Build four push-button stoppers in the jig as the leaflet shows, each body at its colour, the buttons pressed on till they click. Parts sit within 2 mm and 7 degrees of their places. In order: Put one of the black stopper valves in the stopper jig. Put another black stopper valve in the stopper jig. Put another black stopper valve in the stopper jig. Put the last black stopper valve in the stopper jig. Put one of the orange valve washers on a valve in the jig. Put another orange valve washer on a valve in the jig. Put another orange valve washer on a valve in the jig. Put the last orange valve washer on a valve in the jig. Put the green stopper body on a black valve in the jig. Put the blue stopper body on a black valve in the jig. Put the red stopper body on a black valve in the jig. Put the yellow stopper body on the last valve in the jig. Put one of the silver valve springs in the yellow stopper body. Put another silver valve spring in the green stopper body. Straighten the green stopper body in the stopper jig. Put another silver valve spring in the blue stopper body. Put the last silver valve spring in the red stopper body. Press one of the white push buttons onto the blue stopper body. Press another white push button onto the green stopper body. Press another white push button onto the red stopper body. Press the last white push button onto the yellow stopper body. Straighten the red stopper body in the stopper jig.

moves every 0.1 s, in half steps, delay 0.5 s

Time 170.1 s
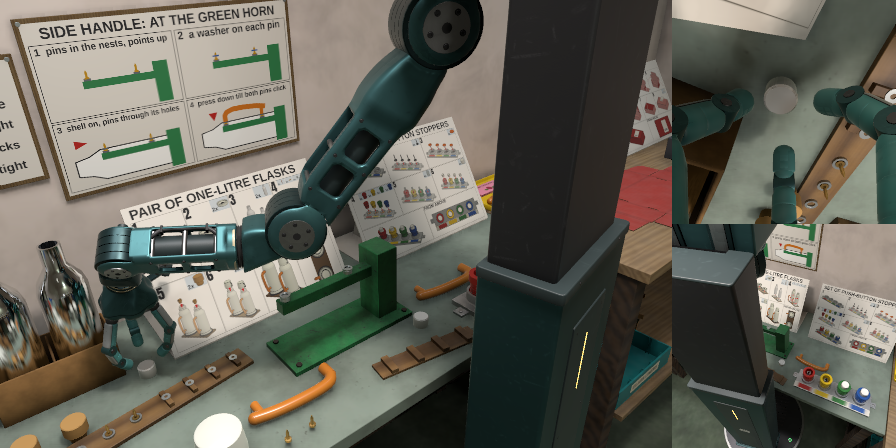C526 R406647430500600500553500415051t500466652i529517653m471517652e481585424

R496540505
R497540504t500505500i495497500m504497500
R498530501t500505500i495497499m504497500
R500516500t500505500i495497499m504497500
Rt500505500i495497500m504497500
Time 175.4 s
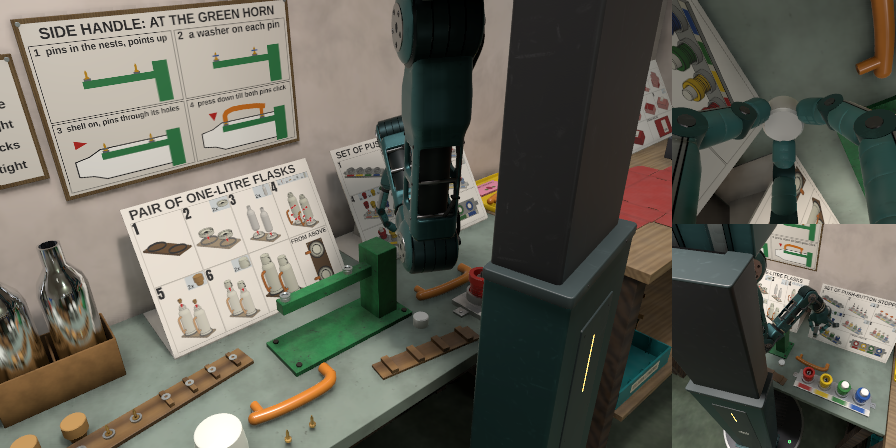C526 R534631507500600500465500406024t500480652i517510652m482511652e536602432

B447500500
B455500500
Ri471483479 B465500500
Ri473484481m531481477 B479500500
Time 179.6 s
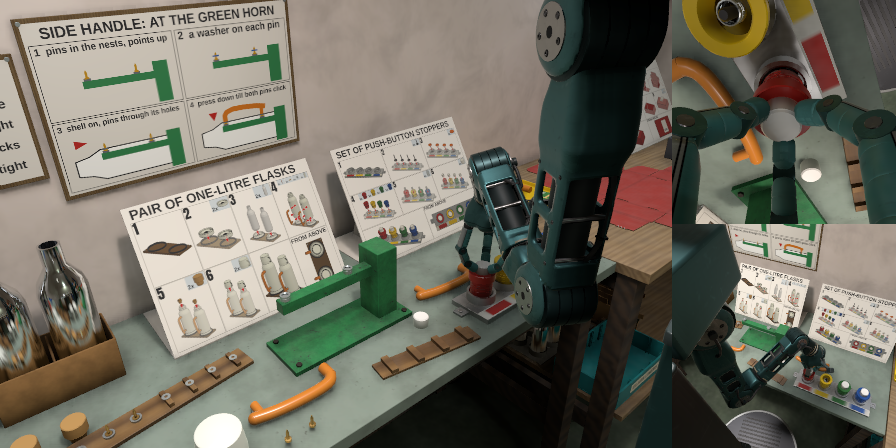C526 R569638474500600500465500406024t500479652i515509651m481511652e571603396

Rt500503499i500499500m504496498
Rm503496498
Rt500502499m502497499
Rt500501500m501499500
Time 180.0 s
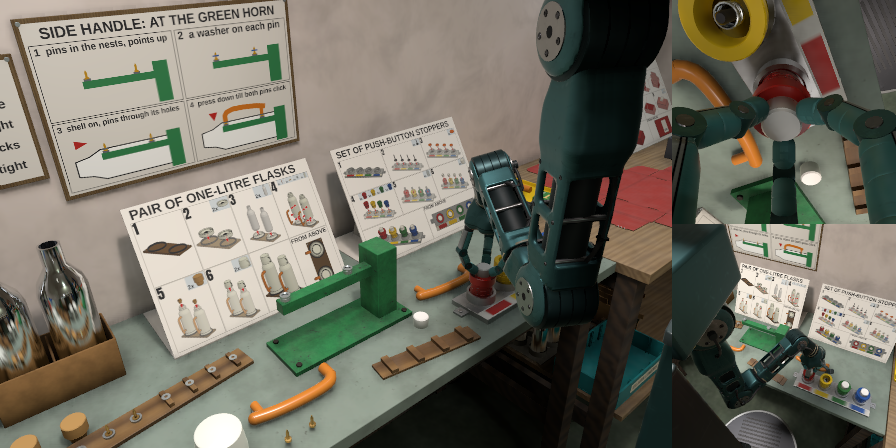C526 R570639474500600500465500406026t500478652i517510652m481511652e571603396

R500500500500498500500t500499500i500500499m499500500
Rt500499500i501501500
R500500500500500500500t500498500i502501500m499501500
Rt500498500i503502500m498501500
R500494500t500494500i508505500m494503500
R497480499t500491500i510506500m492505500
R488466495m494504500
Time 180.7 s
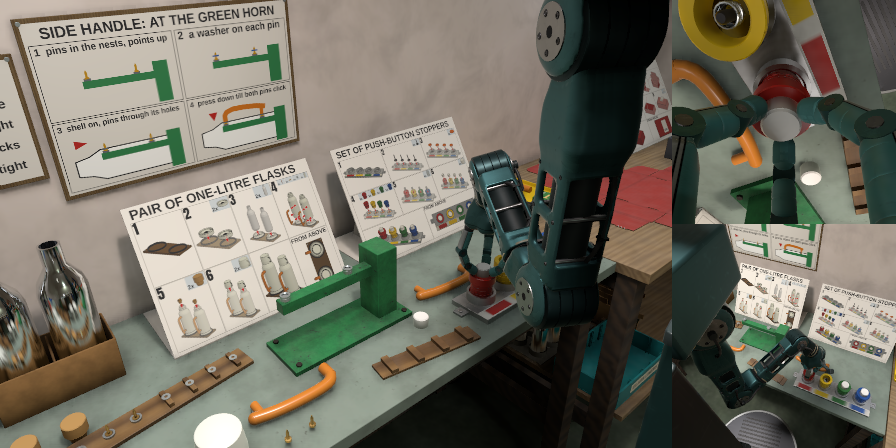C526 R570639474500600500466500406028t500477653i517510652m479512653e571603396

R473462488i505503500
R454470480
R433494471
R421520466
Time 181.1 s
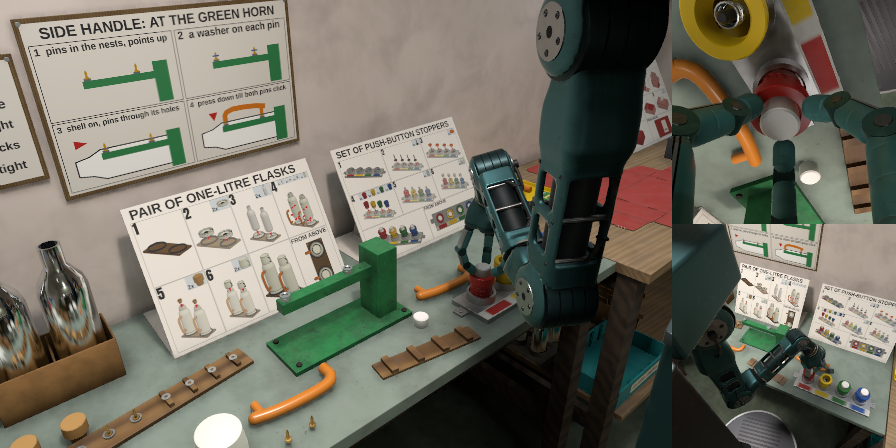C526 R570637474500600500466500406042t500470653i524514652m474515653e571603396

R418536464
R419542463498502501500
R422546464
R432546469
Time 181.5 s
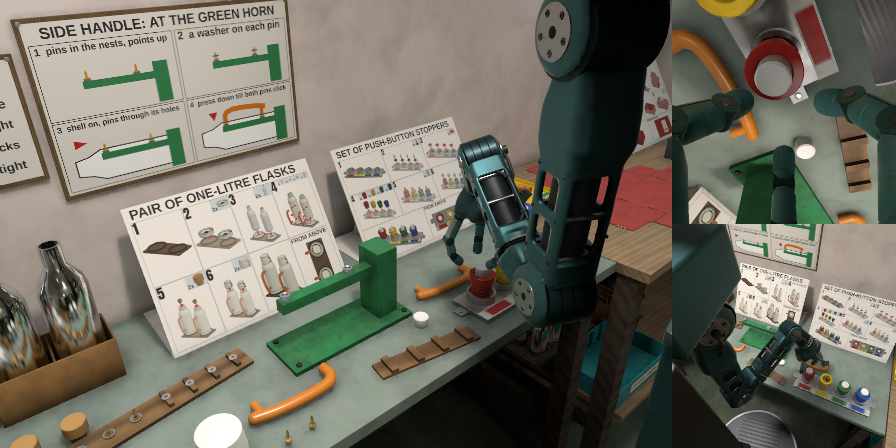C526 R560631470500600501466501406051t500466653i529517652m471517653e570603396

R452542479
R473532488
R488516495
hold
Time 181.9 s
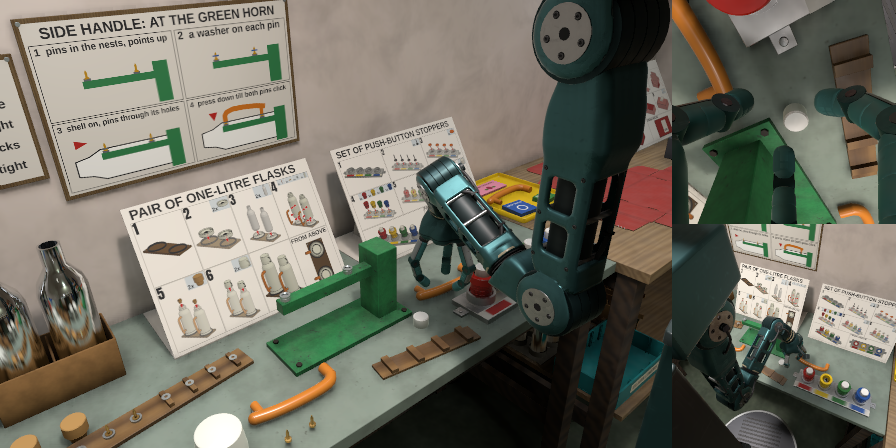C526 R542640462500600500465500406051t500466653i529517652m471517653e572603394

hold
R503520501t500502500m501499500
R503540501t500506500i496498500m505497500
R502540499
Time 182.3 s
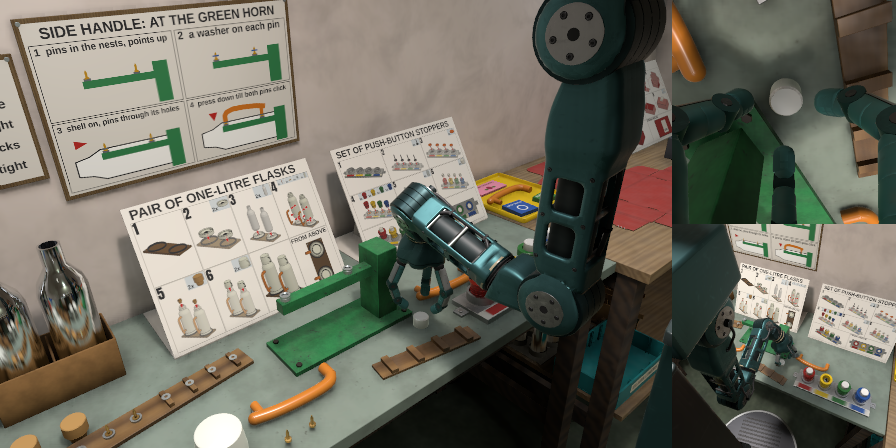C526 R535647458500600500465500406051t500466653i529517652m471517653e572603394

R500530500t500506500m505497500
R500516500t500506500i496498500m505497500
Rt500506500i496498500m505497500
Rt500506500i496498500m505497500
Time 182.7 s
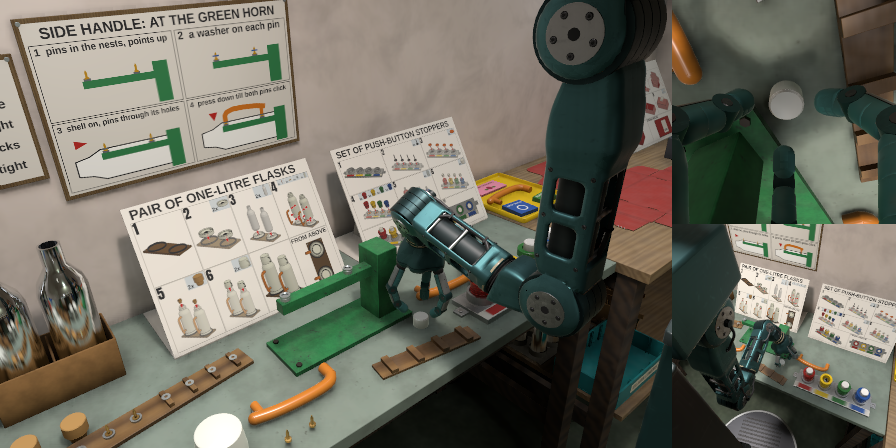C526 R535651459500600500465500406048t500468653i529517652m472516653e572603393

R500500500t500506500i496498500m505497500
Rt500506500i496498500m505497500
Rt500501499i496498500m501500499
Rt500510495i489493495m513493493
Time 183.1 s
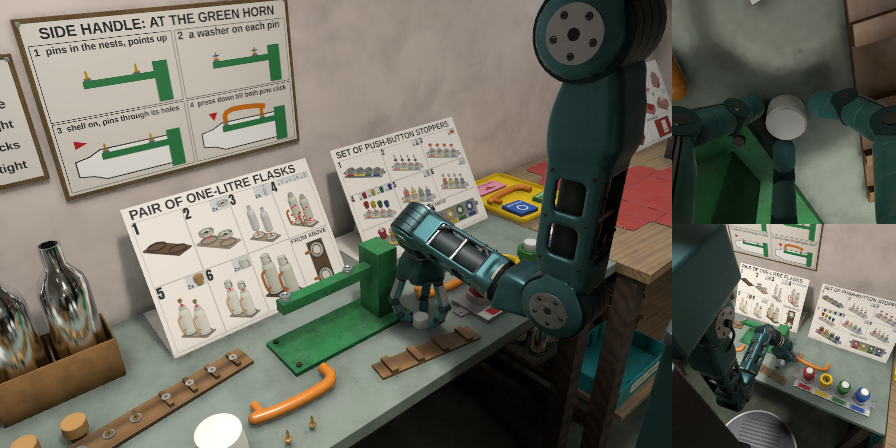C526 R535656459500600500465500406036t500475653i525514652m477513653e573603393

R500498500t500519489i477487486m524486484
R504480503t500523487i473484482m528484481
R510458506t500518491i478487487m523487486
R530440517500502500500
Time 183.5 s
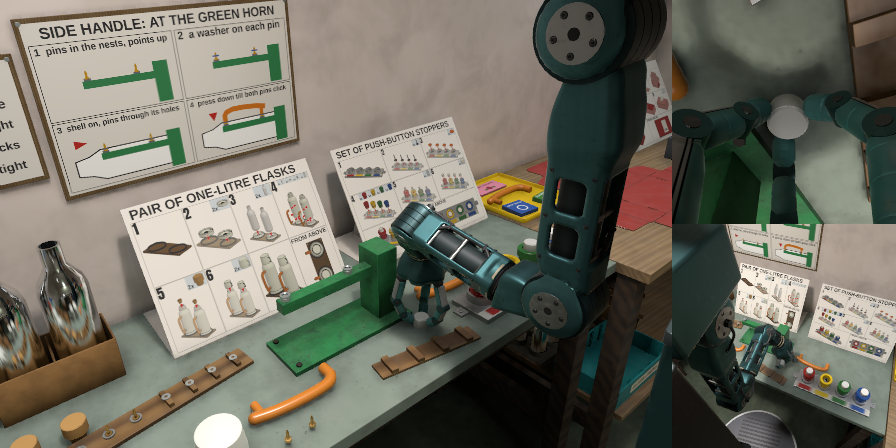C526 R535655459500600500465500406028t500481653i522512653m481511653e573603393

R551428529500504500500
R566426536500504500500t500519490i477487486m525486485
R575432540499506498500t500521489i474485484m527484483
R580438544499506498500t500524487i471483481m530483480
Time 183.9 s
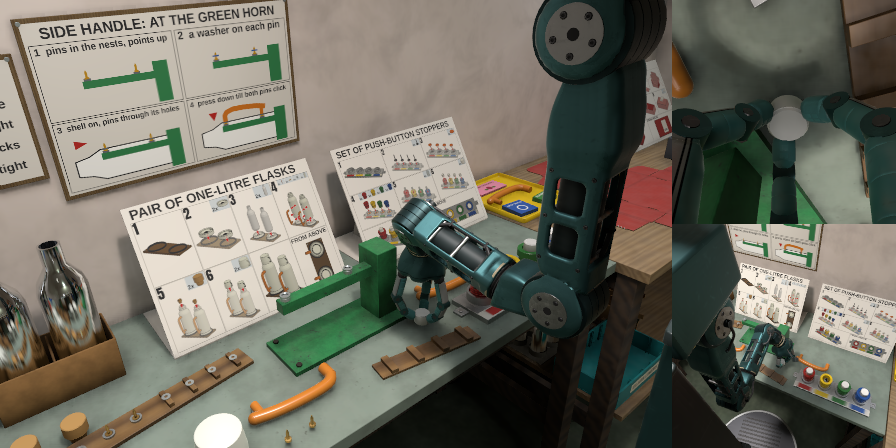C526 R536651459500600500465500406024t500482651i520511652m482510652e573603393

R585444549502506499500t500525486i470483479m531482478
R590462550502506499500t500522488i472484482m529484481
R593482551499508498500t500523487i471484481m530483480
R593506551499508498500t500524486i470483479m531482478
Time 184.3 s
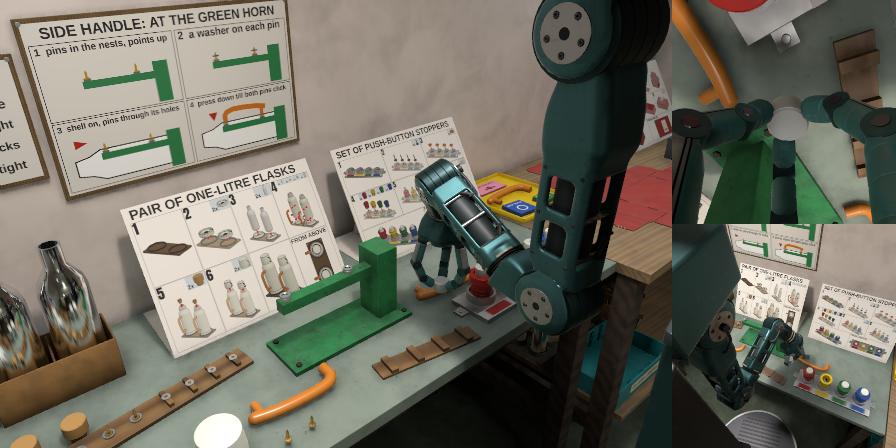C526 R550635467499600500462499408024t500482651i520511652m482510652e570603396

R588522549501506497500
R567528538502504499500
R544524526502504499500
R523514512
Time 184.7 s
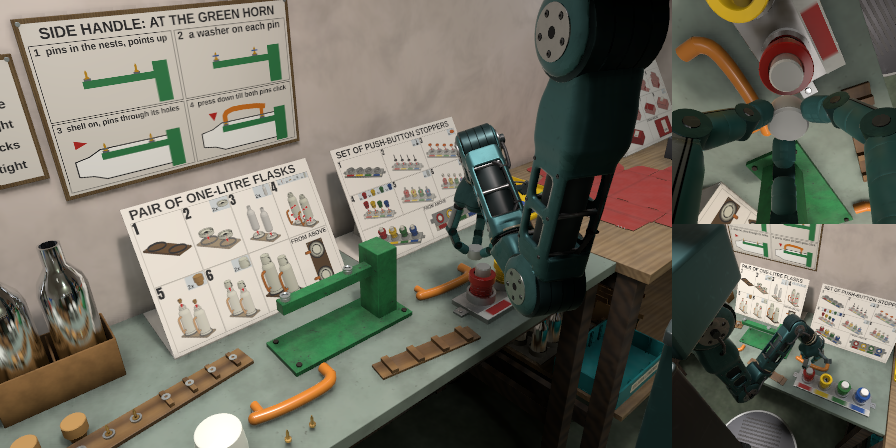C526 R569627478499600500457499410024t500483651i520511652m483510652e569602405

Rt500522488i472484482m528484481
Rt500519490i475486485m526485484
Rt500517492i478488487m523487487
Ri478488487
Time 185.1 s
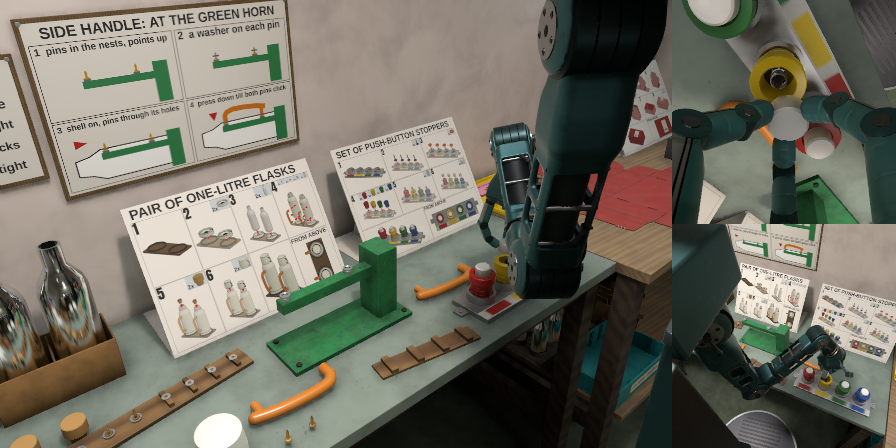C526 R585632486499600499454499411024t500483651i520511651m483510651e572601411

Ri478488487
R498506501
R497516504
R497522504
